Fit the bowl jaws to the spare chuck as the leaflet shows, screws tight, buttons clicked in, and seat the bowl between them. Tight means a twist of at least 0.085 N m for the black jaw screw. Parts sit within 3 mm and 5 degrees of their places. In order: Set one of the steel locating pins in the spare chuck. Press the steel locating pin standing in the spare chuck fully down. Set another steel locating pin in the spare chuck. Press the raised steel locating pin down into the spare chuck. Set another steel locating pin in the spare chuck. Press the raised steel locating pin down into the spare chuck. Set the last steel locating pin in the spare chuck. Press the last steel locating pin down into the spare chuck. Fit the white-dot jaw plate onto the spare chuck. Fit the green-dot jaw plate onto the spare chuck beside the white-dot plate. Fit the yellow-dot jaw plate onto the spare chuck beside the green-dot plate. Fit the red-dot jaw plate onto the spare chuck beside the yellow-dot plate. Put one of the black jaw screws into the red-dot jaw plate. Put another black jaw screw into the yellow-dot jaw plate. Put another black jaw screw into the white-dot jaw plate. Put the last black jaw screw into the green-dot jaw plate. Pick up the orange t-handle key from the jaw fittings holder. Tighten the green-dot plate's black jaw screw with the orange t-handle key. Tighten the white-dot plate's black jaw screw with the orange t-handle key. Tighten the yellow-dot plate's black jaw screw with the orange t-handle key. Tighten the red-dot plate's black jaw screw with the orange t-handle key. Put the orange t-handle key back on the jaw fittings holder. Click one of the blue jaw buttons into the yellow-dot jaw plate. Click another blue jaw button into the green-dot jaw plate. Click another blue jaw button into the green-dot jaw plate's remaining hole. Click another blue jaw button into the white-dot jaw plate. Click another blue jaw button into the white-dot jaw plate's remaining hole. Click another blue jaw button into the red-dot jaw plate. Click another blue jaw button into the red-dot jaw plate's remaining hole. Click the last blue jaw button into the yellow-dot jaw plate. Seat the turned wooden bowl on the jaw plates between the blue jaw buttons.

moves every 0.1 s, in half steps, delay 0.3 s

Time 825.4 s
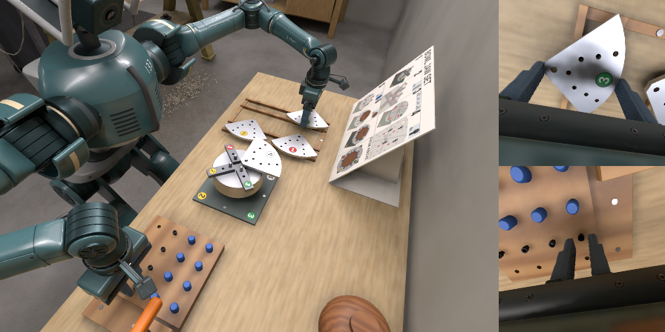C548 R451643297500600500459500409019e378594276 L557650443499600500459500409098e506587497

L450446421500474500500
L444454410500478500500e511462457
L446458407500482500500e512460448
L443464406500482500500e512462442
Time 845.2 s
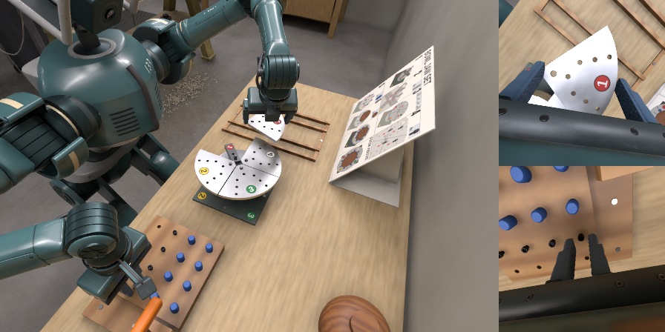C548 R451643297500600499459500409019e378593276 L516620397495590543599500512098e507560447

L457496472500432500500e491486504
L460498474500432500500e492488510
L464498475500430500500e498494519
L468500476500430500500
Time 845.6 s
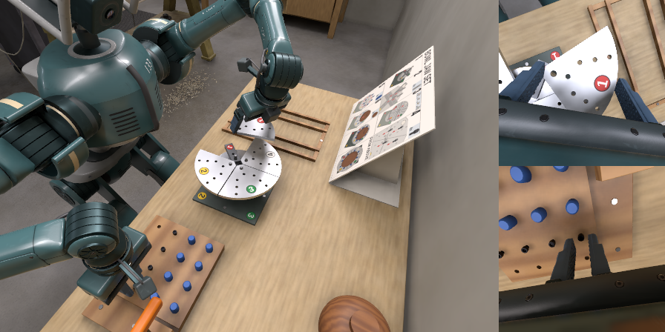C548 R451643297500600500459500409019e378594276 L506619391475590535581500558098e506558445

L473502477500430500500
L475506481500430500500
L480508484500430500500
L486508484500432500500
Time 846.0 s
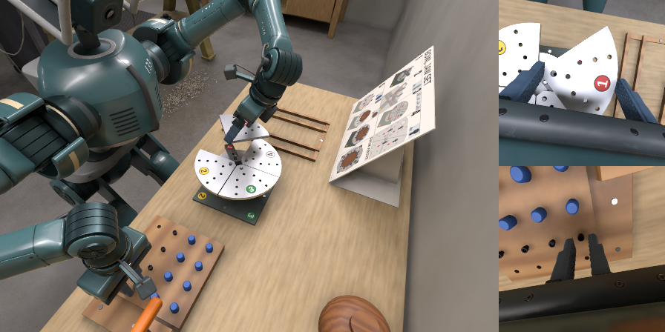C548 R451643297500600500459500409019e378594276 L497619385460590516538500593098e505556450

L491510486500434500500
L496512491500440500500e482480530
L499512494500458500500
L500514498500480500500
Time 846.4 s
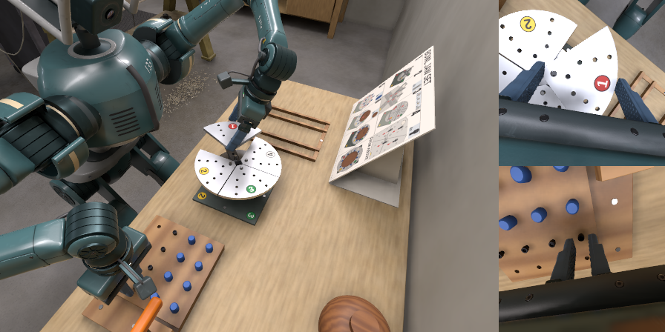C548 R451643297500600500459500409019e378594276 L494620382457590498494500600098e504554455

L500514498
hold
hold
hold
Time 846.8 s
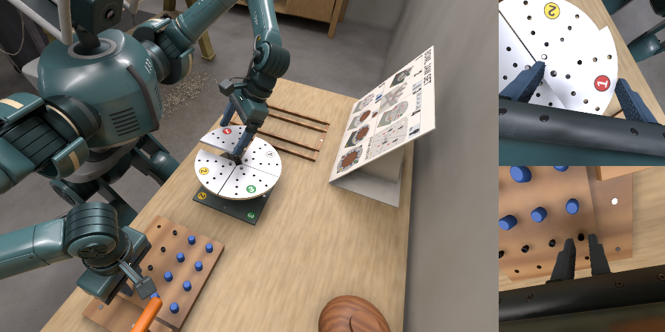C548 R451643297500600500459500409019e378594276 L493623380460590484464500593098e501551459

hold
L502504500
L502508500
L500510500
L500508500
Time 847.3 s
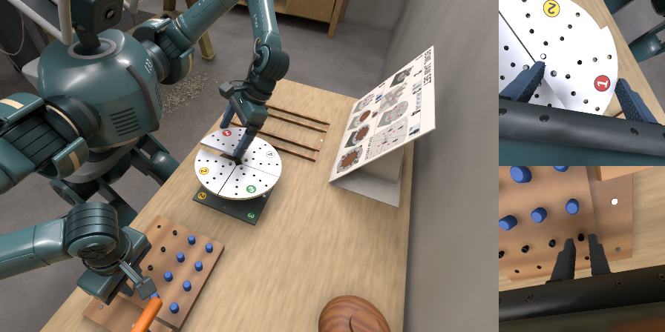C548 R451643297500600500459500409019e378594276 L493624380459590485464500593098e501552459

L500506500
L500504500
L500504500
L500504500
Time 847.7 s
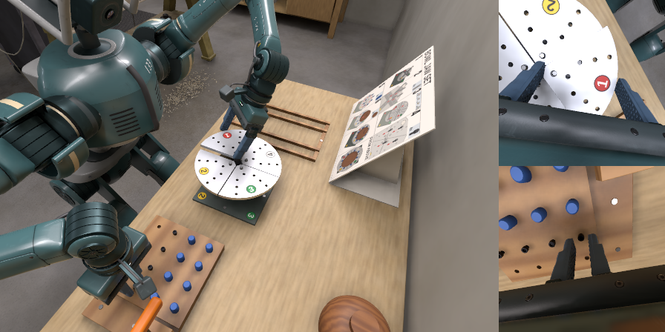C548 R451643297500600500459500409019e378594276 L493626380459590485464500593098e502552459

L500504502
L500506502
L500506500
L500508500
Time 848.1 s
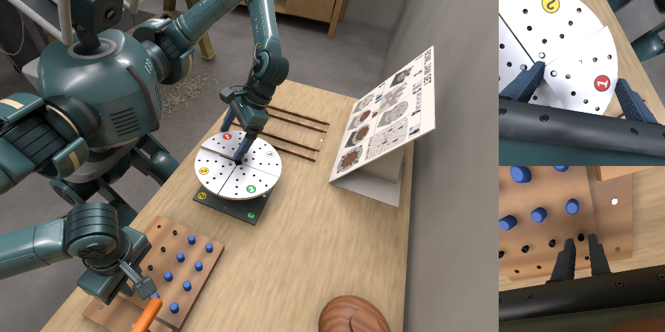C548 R451643297500600500459500409019e378594276 L493627380459590485464500593098e502553459

L500508500
L500510500
L500508500
L500504500
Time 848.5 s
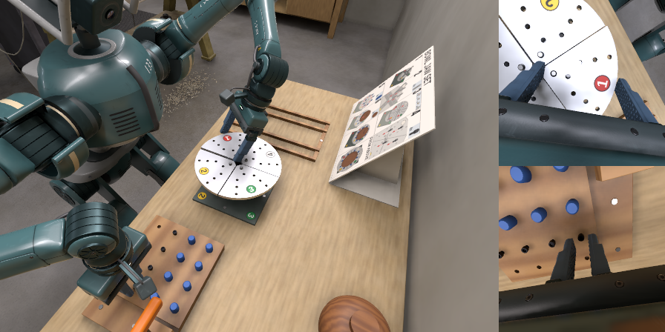C548 R451643297500600500459500409019e378594276 L493629380459590485464500593098e503553458

hold
hold
L500500500
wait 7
L500500500500500500510
L500500500500500500508
hold
hold
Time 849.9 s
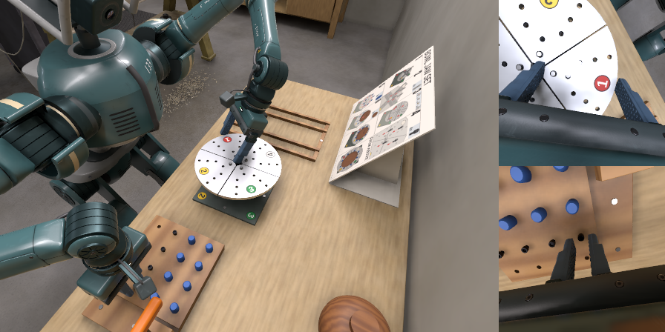C548 R451643297500600500459500409019e378594276 L493630380459590485464500593098e503554458

L500498500
R500512500 L500482500
R500526500500500498500 L500462502
R500524500 L508454510503482493500
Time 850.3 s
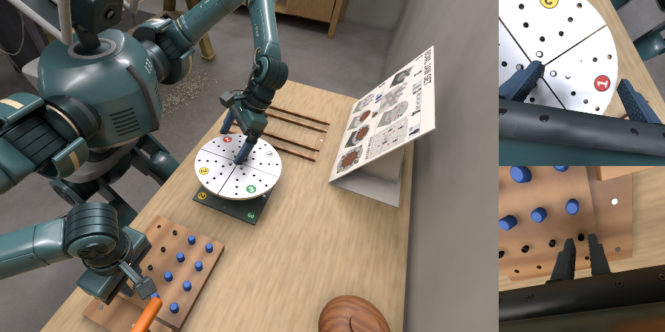C548 R451643297500600500459500409019e378594276 L493630380459590485464500593106e503554458

R500510500 L520460524505458487500e474476549
L533466550509444484500e475488577
R500500502 L547472576511440485500e482508596
L554478593514444487500e485524601
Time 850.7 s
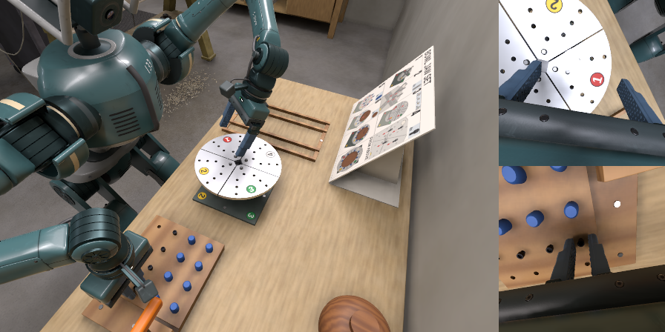C548 R451647297501600499459500409019e378595276 L494622382464591482456500590106e501551460

L556482599514448487500e491538600
L556484599514452489500e495550593
L556484601512454491500e495558583
L554484601515456493500e491556573
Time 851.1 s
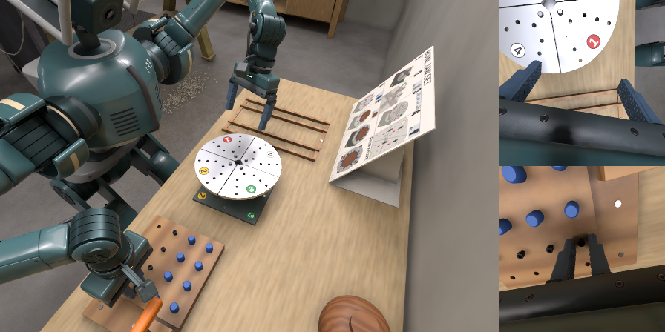C548 R451647297501600499459500409019e378595276 L504617398481596478424500565106e496552479

L555484603515456495500e487550562
L555484603516454497500e482538551
L553482603518452496500e485538544
L552480601518450498500e489530533
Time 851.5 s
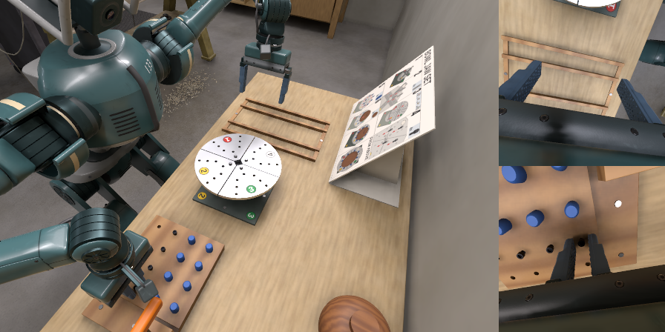C548 R451647297501600499459500409019e378595276 L515614418494598483407500537106e495563497

L549480598518450498500
L539484578515460501500
L525488552511474502500
L514494526508486500500
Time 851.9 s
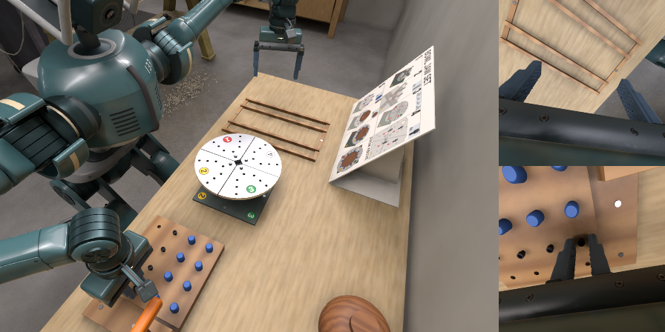C548 R451647297501600499459500409019e378595276 L526610439500600493400500502106e491571507

L504498509
hold
L500500500
R500500500500500500481
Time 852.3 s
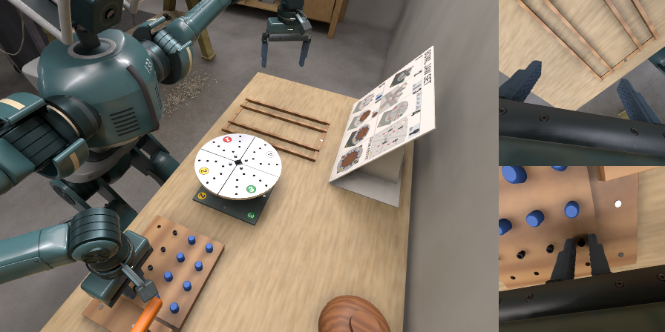C548 R451647297501600499459500409019e378595276 L531608449500600500401500485106e490572509

hold
hold
hold
R500498500
